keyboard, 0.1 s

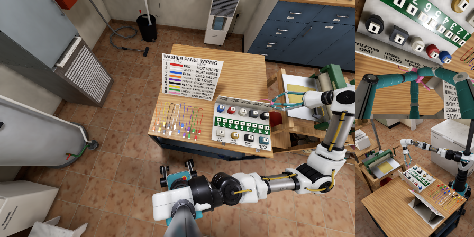R 565 647 340, -34 88 33, -91 -40 12, 5, tips 0 -1 198, 11 6 200, -12 6 200. Base. Head -11 69. Camera 888, -1 93 36, 100 1 0

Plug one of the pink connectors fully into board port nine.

> a12 r14 w13 i2 e1 z3
